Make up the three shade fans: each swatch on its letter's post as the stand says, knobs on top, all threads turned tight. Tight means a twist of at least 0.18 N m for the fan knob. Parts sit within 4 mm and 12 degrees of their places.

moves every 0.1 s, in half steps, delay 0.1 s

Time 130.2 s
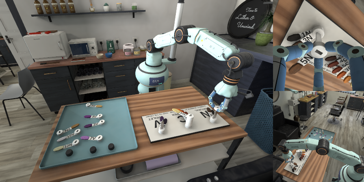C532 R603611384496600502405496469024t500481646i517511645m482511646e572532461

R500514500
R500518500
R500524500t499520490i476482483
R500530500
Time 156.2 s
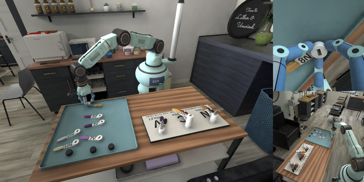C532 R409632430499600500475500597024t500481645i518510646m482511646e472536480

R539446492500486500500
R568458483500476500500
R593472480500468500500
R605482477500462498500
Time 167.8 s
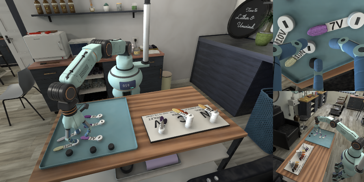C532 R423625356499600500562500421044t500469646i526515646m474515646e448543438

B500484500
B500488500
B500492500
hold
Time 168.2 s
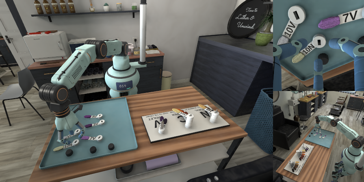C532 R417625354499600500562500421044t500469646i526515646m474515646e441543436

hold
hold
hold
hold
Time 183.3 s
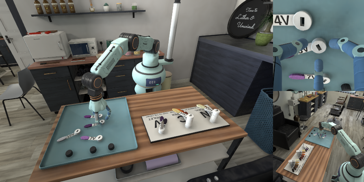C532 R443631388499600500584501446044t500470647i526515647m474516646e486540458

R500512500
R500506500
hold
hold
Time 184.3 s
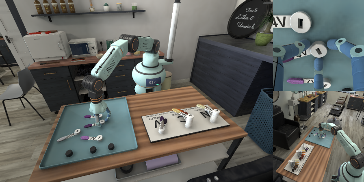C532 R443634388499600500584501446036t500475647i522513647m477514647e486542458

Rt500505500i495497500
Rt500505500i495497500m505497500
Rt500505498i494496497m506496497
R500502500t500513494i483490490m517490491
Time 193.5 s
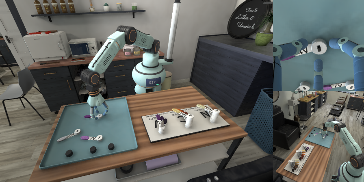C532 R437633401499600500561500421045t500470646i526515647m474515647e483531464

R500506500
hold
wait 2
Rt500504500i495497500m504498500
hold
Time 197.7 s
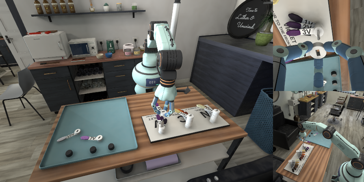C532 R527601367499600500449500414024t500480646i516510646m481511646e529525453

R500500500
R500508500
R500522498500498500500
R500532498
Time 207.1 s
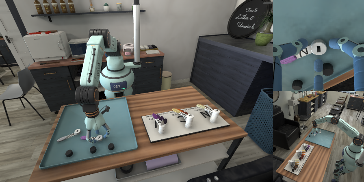C532 R446633360500600500548500412044t500470646i526515646m474515646e449530437

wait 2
R500500500
hold
Rt500505500i496498500m504498500
hold
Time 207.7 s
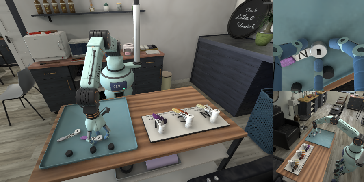C532 R446634360500600500548500412044t500470646i526515646m474515646e449531437

Rt500505500i496498500m504498500
Rt500505500i496498500m504498500
Rt500505500i496498500m503497500
Rt500505500i496498500m504497500
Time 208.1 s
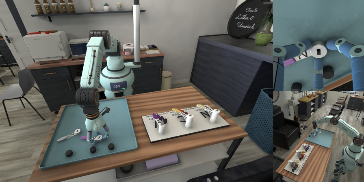C532 R446634360500600500548500412032t500477646i521512647m479513646e449531437

Rt500505500i496498500m504498500
Rt500501500i499499500m501500500
Rt500508496i488493494m511494495
Rt500517491i478487487m521487487
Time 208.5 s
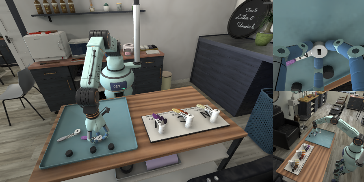C532 R446634360500600500548500412028t500480647i519511647m480512647e449531437

R500498500t500523487i471483480m528483481
R500480500i473484481m527484482
R502462500i473484482
R512450501500504500500t500521489
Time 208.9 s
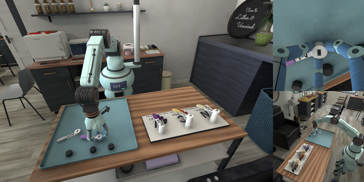C532 R446631359500600500548500412024t500482646i518511646m482510645e449530437

R530446503500510500500m527485483
R558450506500518500500
R582456509500526500500
R593464510500530500500
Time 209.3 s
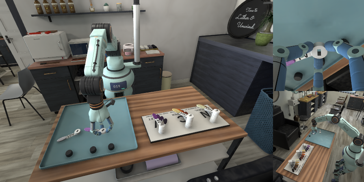C532 R455621360499600499539500408024t500482646i518511646m482510645e453523440

R598470509500530500500
R598474509502530498500
R600472509500530498500
R600472509500528500500
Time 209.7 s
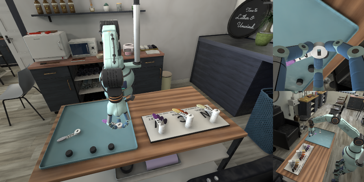C532 R476614362499600500517500401024t500482646i518511646m482510645e463521442

R601470511500530500500
R597472511500530498500
R600472509500530498500
R598474509500528500500
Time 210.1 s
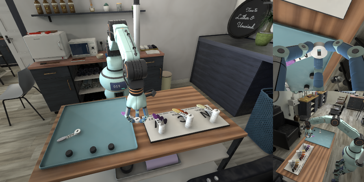C532 R498607364499600500494500400024t500482646i518511646m482510645e473521444

R597474511500528500500
R595474510500528498500
R586478507500526498500
R570482506500522500500
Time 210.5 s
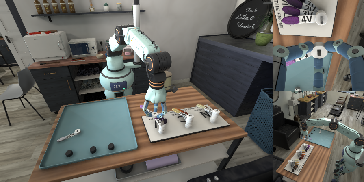C532 R519602366499600500473500404024t500482646i518511646m482510645e483527445

R550486505500514500500
R526492503500508498500
hold
hold
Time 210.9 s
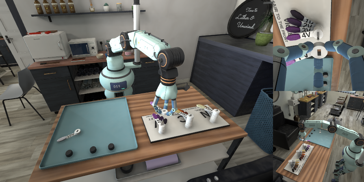C532 R528599367500600500464500407024t500482646i518511646m482510645e490535445

hold
hold
hold
R496518502500496500500
R492534503500492500500
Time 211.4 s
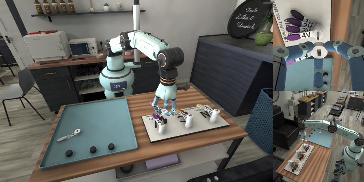C532 R528600367500600500464500407024t500482646i518511646m482510645e489535444

R494540501i474483482m527486483
R498536500
R500530500
R500524500
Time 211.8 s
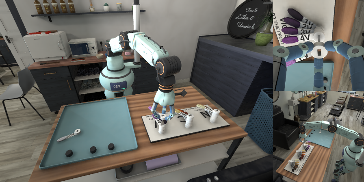C532 R527608367500600500467500406024t500481646i518510646m482511645e489534444

R500516500498500500500
R500512500
R500512500
R500514500
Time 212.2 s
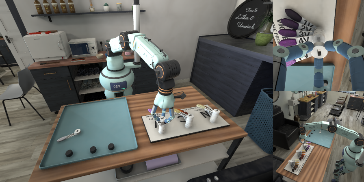C532 R527611367500600499467499406024t500481646i518510646m482511645e489534444

R500516500
R500518500
R500526500
R500532500
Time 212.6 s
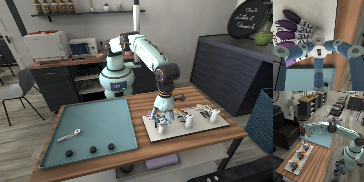C532 R527615367500600499467499406024t500481646i518510646m482511645e489536444

R500524500
R500514500i472485482
hold
hold
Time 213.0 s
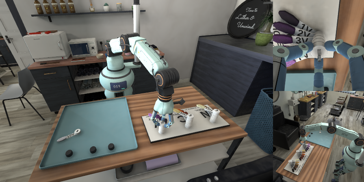C532 R527619367500600499467499406024t500482646i518510646m482511645e489538443

Rt500516492i479488487m520489488
R500500500t500506498i492495497m507496497
Rt500499500i501500500m499500500
R498496500t500497500i502501500m498501500
R498482500t500495500i504502500m496502500
R494464499500498500500t500491500i506504500m493504500
R472452501500490500500t500492500i506504500m494503501
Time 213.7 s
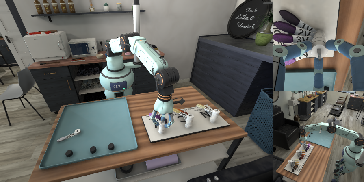C532 R527618367500600500467500406031t500478646i521512646m480512646e489537444

R443454502500480500500i504502500
R419474501500474500500i501501500
R401498501500470502500
R393514503502468502500
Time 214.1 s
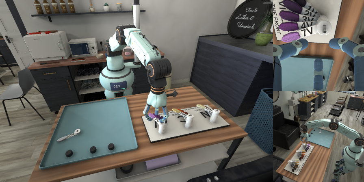C532 R516609367500600499480499402044t500470646i526515646m474515647e483526445

R395516505502468500500
R395518505500468500500
R395518503500470502500
R397518503500470502500
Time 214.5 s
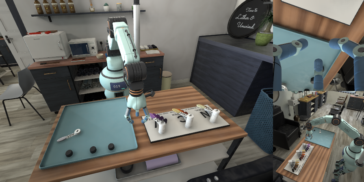C532 R493613369500600499504499400044t500470646i526515646m474515647e471517446

R397520503500470500500
R395518503500468500500
R397518503502468502500
R399518501502470502500
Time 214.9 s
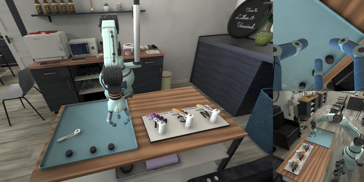C532 R470617369500600499527499404044t500470646i526515646m474515647e461514446

R397520501500470502500
R397518503500468502500
R395518505500468500500
R395520503500470500500
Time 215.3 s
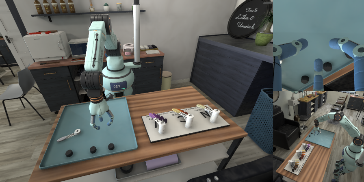C532 R448621370500600500549500413044t500470646i526515646m474515647e450514445

R397520503500470502500
R401518503500470502500
R409516502500472502500
R427512502500478500500
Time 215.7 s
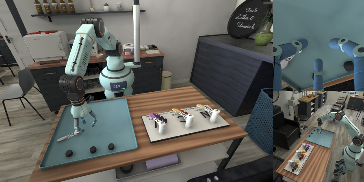C532 R425625371500600500568500426044t500470646i526515646m474515647e439517444

R450508501500484500500
R474506501500492502500
hold
hold
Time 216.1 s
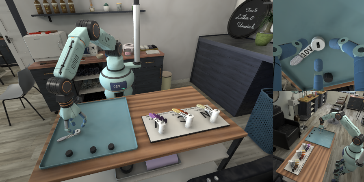C532 R413627372500600500576500435044t500470646i526515646m474515647e433520444

hold
R500512496
R501524492
R501528494
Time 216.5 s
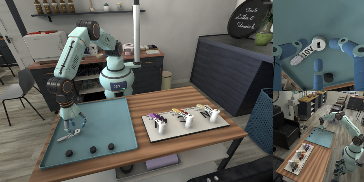C532 R413628372499600500576500435044t500470646i526515646m474515647e433520443

R500524498
R500518500
R500512500
hold
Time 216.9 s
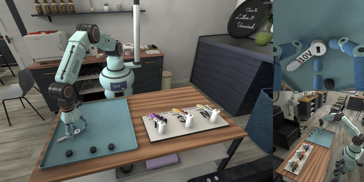C532 R413633371499600500576500435044t500470646i526515646m474515647e433524442

R500502500
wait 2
Rt500504500i496498500m504497500
hold
Ri496497500m505498500
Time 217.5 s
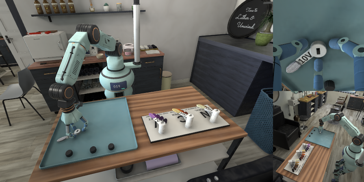C532 R413634371499600500576500435043t500471646i525515646m475515647e432524441

Rt500504501i496497500m505498500
Ri496497500m505498500
Rt500504500i496498500m504497500
Rt500505500i496498500m505497500
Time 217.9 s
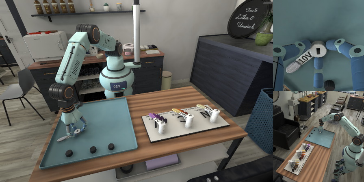C532 R413634371499600500576500435031t500476647i520512646m481512647e432524441

Rt500501500i499500500m501499500
Rt500509496i489494495m512493494
Rt500518491i479487487m522487486
Rt500524487i472483480m529483479
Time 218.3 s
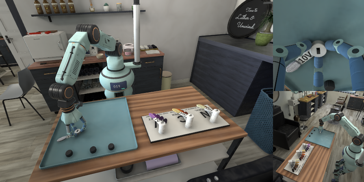C532 R413634371499600500576500435027t500478647i519511647m482510647e432524441

Rt500522488i473484481m528484480
R500488500i473484482m527484481
R500468500
R510452501500502500500
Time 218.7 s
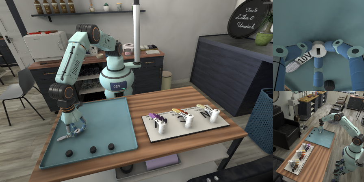C532 R413633371499600500576500435024t500479646i517510645m484510646e433524442

R526446499500508500500
R552450500500518500500
R581460499500526500500
R601468497500532500500
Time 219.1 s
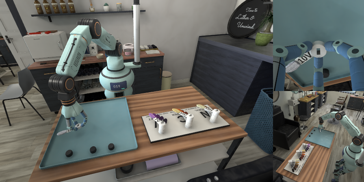C532 R419623371499600499572500430024t500479646i517510645m483510646e436517445

R605476497500532498500
R607480497500532498500
R607480499500534498500
R609480498500534498500m528485481
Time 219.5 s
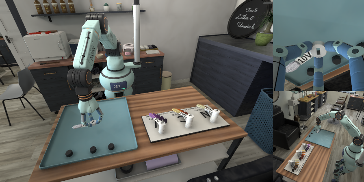C532 R442617370499600499553500415024t500479646i517511645m483510646e447513446

R607480497500532500500
R607480497500532500500
R609480498500534498500
R607480497500534498500
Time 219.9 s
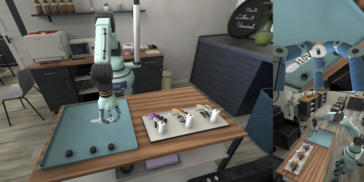C532 R465612369499600499530500405024t500480646i517511646m484510646e459512447

R605482497500532498500
R607480497500532498500
R607480497500534500500
R607480497500534500500
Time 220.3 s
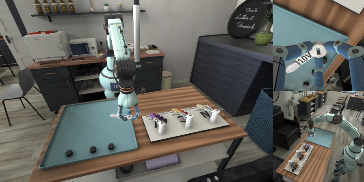C532 R489608368500600500506500400024t500480646i517511646m484510646e469515447

R609480498500534498500
R605482499500532498500
R603482499500530500500
R587484497498526500500
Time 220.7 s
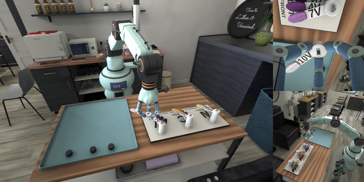C532 R512604368499600500480500402024t500480646i517511646m484510646e481522446

R565488497498520498500
R540492498500514498500
R516498500
hold
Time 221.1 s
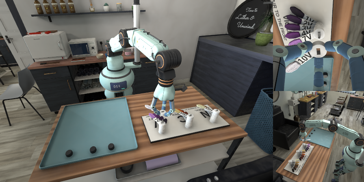C532 R527601367499600500465500406024t500480646i517511646m484510646e489532445

hold
hold
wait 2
R500500498
Rt500521489i474483482m528485481
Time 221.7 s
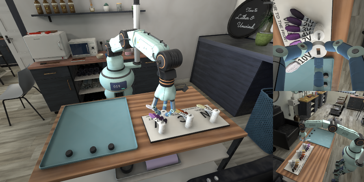C532 R527601367500600500465500406024t500480646i517511646m484510646e489533445

hold
hold
R498514500500498500500
R496530500500496500500
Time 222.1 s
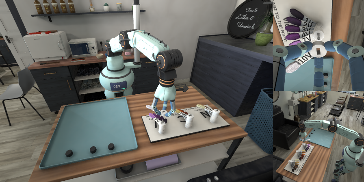C532 R527601367500600500465500406024t500480646i518510646m484510646e489533445

R496536500500496500500
R498530500
R500524500
R500520500
